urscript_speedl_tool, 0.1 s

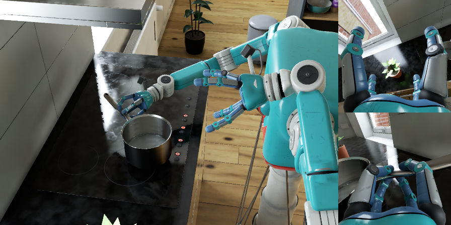R -180 992 1162, -73 7 -67, -36 80 48, 7, tips 0 -11 122, 20 0 121, 0 10 122, -15 0 122. L 84 572 714, -93 33 13, 1 -33 94, 126, tips 0 73 123, 73 0 123, 0 -73 123, -73 0 123. Camera 1132, -1 65 76, 100 1 0

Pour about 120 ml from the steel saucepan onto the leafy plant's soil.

speedl(in_tool([-0.008, 0.006, -0.009, -0.13, 0.12, 0.08]), a=5) # right
rq_move(255) # right
set_thumb([0.000, 0.000, 0.000]) # right
set_index([0.000, 0.000, 0.000]) # right
set_middle([0.000, 0.000, 0.000]) # right
set_ring([0.000, 0.000, 0.000]) # right
speedl(in_tool([0.000, 0.000, 0.000, 0.00, 0.00, 0.00]), a=5) # left
rq_move(0) # left
set_thumb([0.000, 0.000, 0.000]) # left
set_index([0.000, 0.000, 0.000]) # left
set_middle([0.000, 0.000, 0.000]) # left
set_ring([0.000, 0.000, 0.000]) # left
